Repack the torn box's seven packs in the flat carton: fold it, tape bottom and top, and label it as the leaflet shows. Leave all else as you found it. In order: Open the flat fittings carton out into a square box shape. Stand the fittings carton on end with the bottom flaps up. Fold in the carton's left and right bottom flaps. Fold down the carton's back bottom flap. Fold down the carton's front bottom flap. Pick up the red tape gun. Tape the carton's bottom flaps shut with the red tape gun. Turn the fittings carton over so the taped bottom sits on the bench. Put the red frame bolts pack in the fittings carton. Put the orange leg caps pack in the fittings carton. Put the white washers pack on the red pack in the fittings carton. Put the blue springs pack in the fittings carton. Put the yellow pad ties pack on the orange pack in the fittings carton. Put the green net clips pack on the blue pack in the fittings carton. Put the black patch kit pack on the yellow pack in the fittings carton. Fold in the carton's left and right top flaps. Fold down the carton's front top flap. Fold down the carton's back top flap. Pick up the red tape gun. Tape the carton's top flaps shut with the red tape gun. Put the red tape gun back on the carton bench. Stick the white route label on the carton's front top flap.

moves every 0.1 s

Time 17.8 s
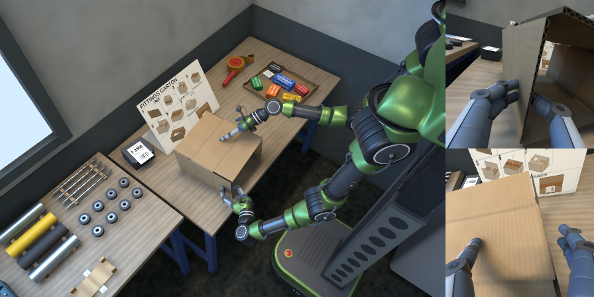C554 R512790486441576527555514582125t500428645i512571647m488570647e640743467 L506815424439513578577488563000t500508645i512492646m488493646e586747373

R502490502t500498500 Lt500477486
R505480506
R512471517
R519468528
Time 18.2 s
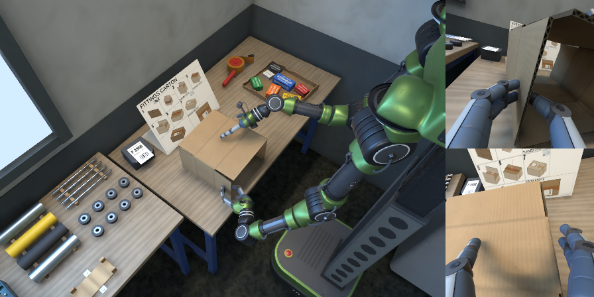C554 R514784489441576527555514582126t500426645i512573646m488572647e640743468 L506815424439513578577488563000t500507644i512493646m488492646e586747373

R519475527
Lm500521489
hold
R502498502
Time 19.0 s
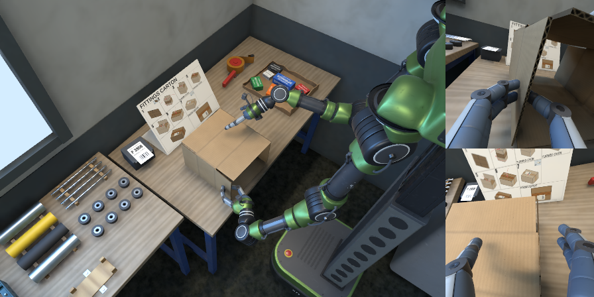C554 R519780494439575526553514584120t500431646i512568647m488568647e644744469 L506815424439514578577488563000t500507644i512493646m488492646e586747373

R562497493504478517500t500512500i500489500m500489500
R579496490506474523500t500511500i500489500m500490500
R586494488507477528500t500511500i500489500m500490500
R588496487507482531500t500511500i500489500m500490500
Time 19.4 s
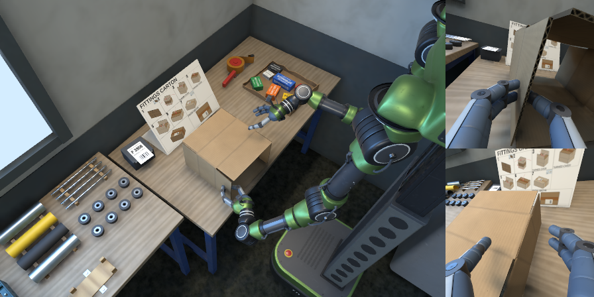C554 R538779492422561513530517594094t500444646i512555647m488556647e665748463 L506815424439514578577488563000t500507644i512493646m488491646e586747373

R586499485509489532500t500511500i500489500m500490500
R581505482511497532500t500511500i500489500m500489500 Lt500478488m500522489
R571512480514504530500t500511500i500488500m500489500
R557523477517510526500t500511500i500488500m500489500
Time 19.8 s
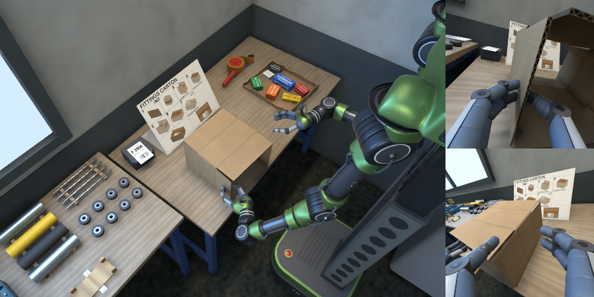C554 R566780486404526513517513598064t500459646i512540647m488541647e686745447 L506815424439513578577488563000t500507644i512493646m488492647e586747373

R538533477519515520500t500512500i500488500m500488500
R518541478519516514500t500503499i500498499m500498499
R499548480518515508500t500512497i500491498m500491498
R482552482516513504500t500504500i500496500m500495500
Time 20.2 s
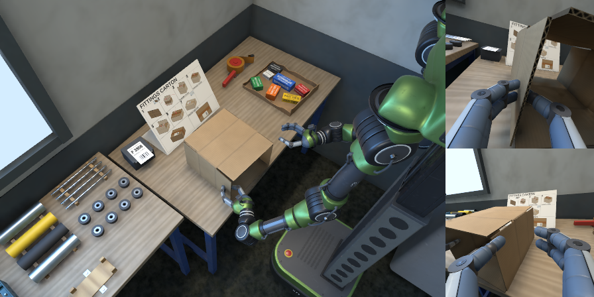C554 R571791480405506532532498595043t500470644i512530646m488532646e696742446 L506815424439513578577488563000t500507644i512493646m488492647e586747373

R468553484513510501500t500509498i500493499m500492499
R461550485510507499500t500498501i500500501m500499501
R460543488507505498500
R467533490
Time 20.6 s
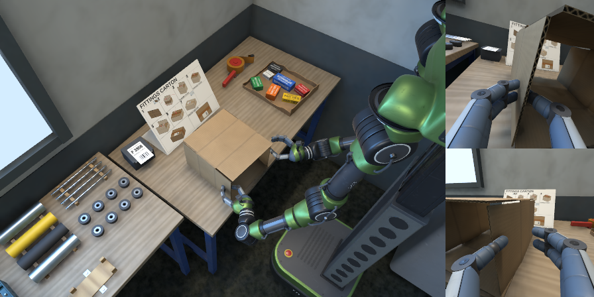C554 R560807476408502540539488591039t500472645i512528647m488529647e683746458 L506815424439514578577488563000t500507644i512493646m488492646e586747373

R476522494t500497501
Rt500496501
R494504499
Rt500494502
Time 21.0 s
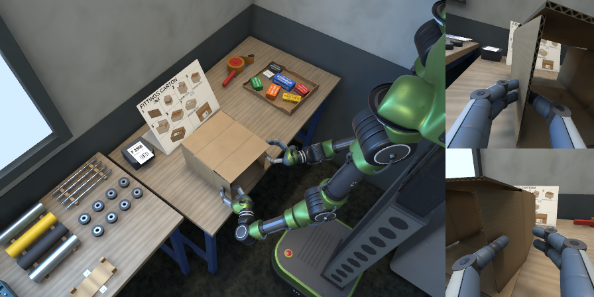C554 R555811475409502540540487591038t500473645i512529647m488529647e674747460 L506815424438513578577488563000t500507644i512492646m488492646e586746373

R499499499t500493502
hold
Rt500492501
R501498499t500489501i500502500m500501500
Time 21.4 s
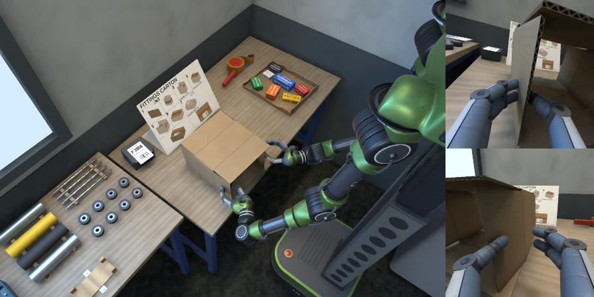C554 R555811475409502540540487591039t500473645i512529647m488529647e674747461 L506815424438513578577488563000t500507644i512492646m488492646e586746373

R510499496499499499500t500488501m500502500
R521499492498499497500t500488501
R528498485497498494500t500489501
R530497479495497491500t500491501
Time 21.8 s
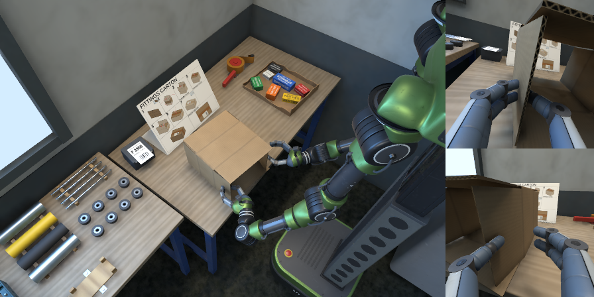C554 R559812473408506540539487591047t500466646i512530647m488531647e679747460 L506815424438513578577488563000t500507644i512492646m488492646e586747373

R521496475494496490500
R510496473494496490500t500495500 Lt500479488m500522488
R498496476495497492500t500497500
R492496481496498494500
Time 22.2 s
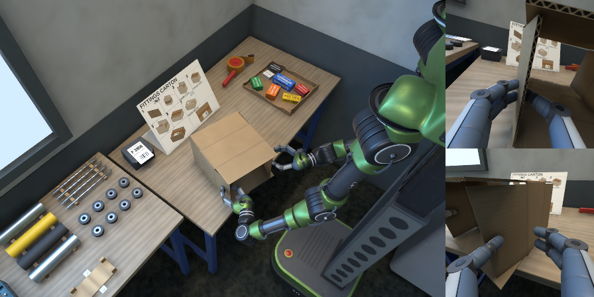C554 R564812464408519535534489594048t500465646i512530647m488531647e688745461 L506815424439513578577488563000t500507644i512492646m488492646e586747373

R492497488t500497501
Rt500497501
hold
hold
hold
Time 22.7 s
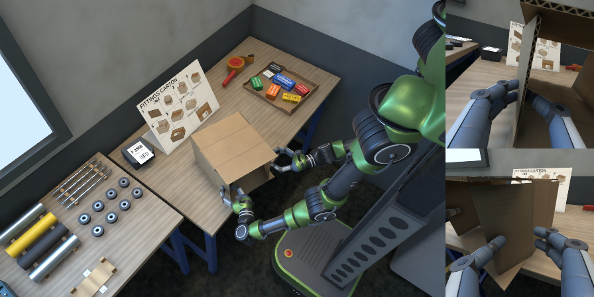C554 R562812462409522534533490594045t500468646i512530647m488531647e688745462 L506815424438513578577488563000t500507644i512492646m488492646e586746373

R495497509501501503500
R490498518501501505500
R484498529502502508500
R480499535503503509500t500495500
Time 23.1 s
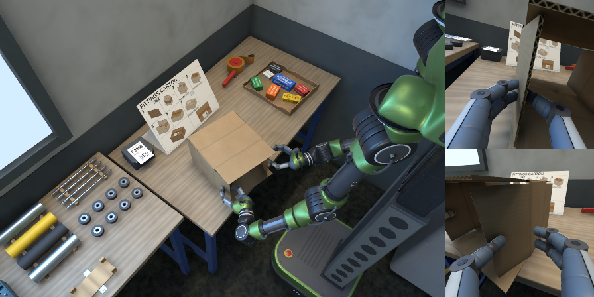C554 R560812467408517535534490594045t500468646i512530647m488531647e685746461 L506815424438513578577488563000t500507644i512492646m488492646e586747373

R476499538503504511500
R473499538503504511500
R474499535503504511500t500494501
R477498531502504509500
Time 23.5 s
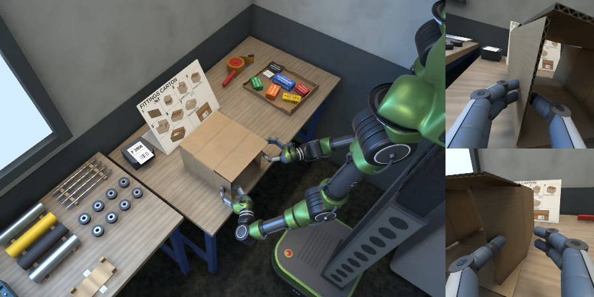C554 R552812479408505539539491592046t500467645i512531647m488531647e672747460 L506815424438513578577488563000t500507644i512492646m488492646e586747373

R490498528502503506500
R503498528
R516498528
R523498527500500501500t500498500
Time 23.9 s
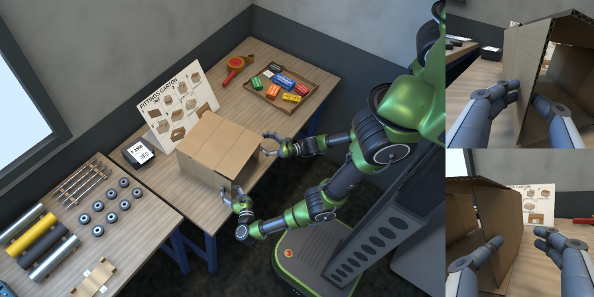C554 R551812486409502541541491591049t500465646i512531647m488531647e667748462 L506815424438513578577488563000t500508645i512492646m488492646e586747373

R520498519
R513499511t500502500
Rt500504500
hold
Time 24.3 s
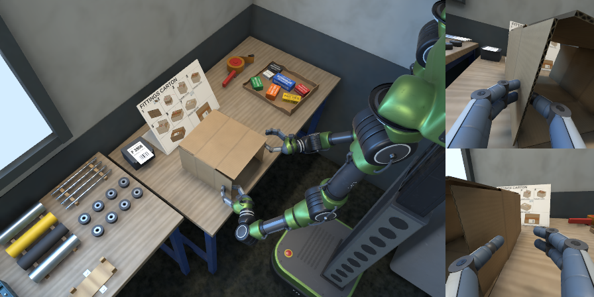C554 R556811491409501541540492591047t500466646i512531647m488531647e669748461 L506815424439513578577488563000t500508645i512493645m488492646e586747373

hold
R501499500
R507499495
R518499486
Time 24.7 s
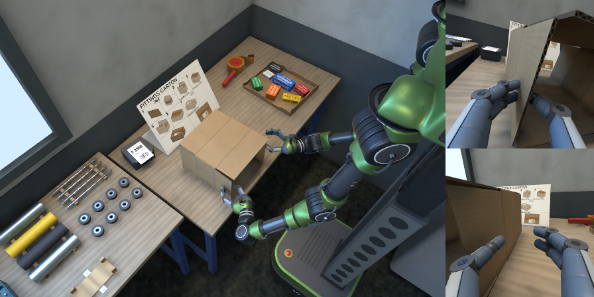C554 R556811491409501541541492591046t500467646i512531647m488531647e669748461 L506815424439513578577488563000t500508645i512493645m488492646e586747373

R526500477499501501500
R526499472498501502500
R516498468497501502500
R503498463497501502500
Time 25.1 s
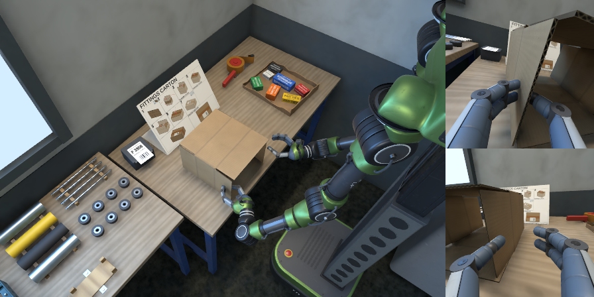C554 R563811483409501542542494591046t500467646i512531647m488531647e677747458 L506815424439513578577488563000t500508645i512493645m488492646e586747373

R490498462497501502500
R483499467
R482500477498500501500
R488499487499500501500
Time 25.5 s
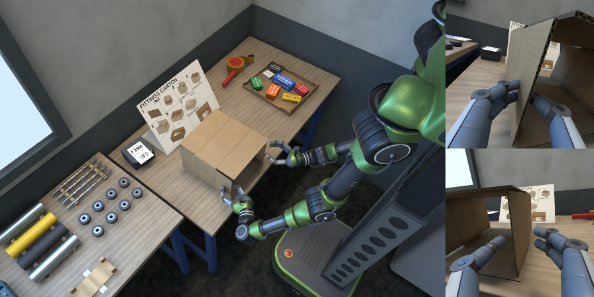C554 R558811472410500543543497590046t500467646i512531647m488531647e676747461 L506815424439513578577488563000t500508645i512493645m488492646e586747373

hold
R499499498
hold
hold
R492504505500501500500t500505500i500496500m500495500
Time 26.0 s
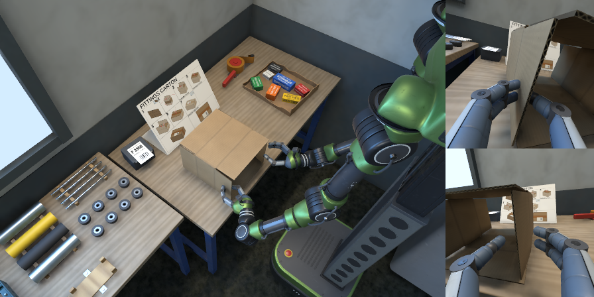C554 R557811472410500543543498590046t500467646i512531647m488531647e674747461 L506815424439513578577488563000t500508645i512493645m488492646e586747373

R484509510499503501500t500506500i500495500m500494500
R478511514t500506500i500495500m500494500
R478510514499503500500t500506500i500495500m500494500
R482506512t500506500i500495500m500494500
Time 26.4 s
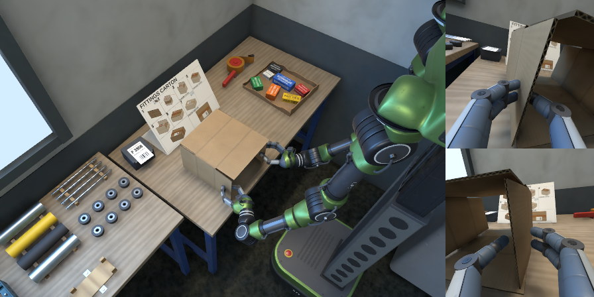C554 R552814475411500545545499589033t500474646i512525647m488524647e665747462 L506815424439513578577488563000t500508645i512494645m488492646e586747373

R486502510500501500500t500506500i500495500m500494500
R492501507t500506500i500495500m500494500
Rt500506500i500495500m500494500
Rt500506500i500495500m500494500
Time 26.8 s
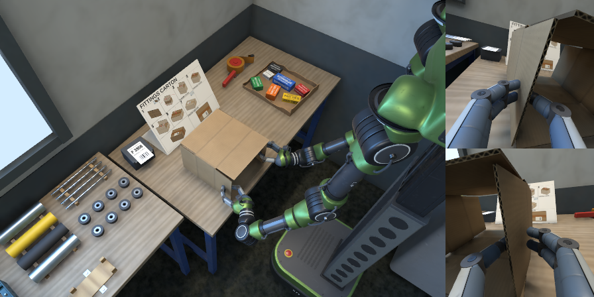C554 R548815478411500546546499589019t500482646i512519647m488517647e659747462 L506815424439513578577488563000t500508645i512494645m488492646e586747373

Rt500506500i500495500m500494500
Rt500507500i500495500m500494500
Rt500507500i500495500m500494500
Rt500507500i500495500m500494500
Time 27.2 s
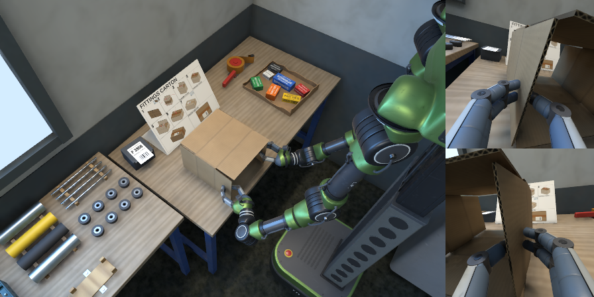C554 R548815478411500546546499589006t500489646i512514647m488511647e659747462 L506815424439513578577488563000t500508645i512494645m488492646e586747373

R501499500t500505499i500495500m500499499
Rt500501499i500495500m500499499
R501499501500499500500t500504498i500499499m500496498 L501499500500501501500
R504499504500493501500t500513494i500492496m500488496 L502499502495505504500
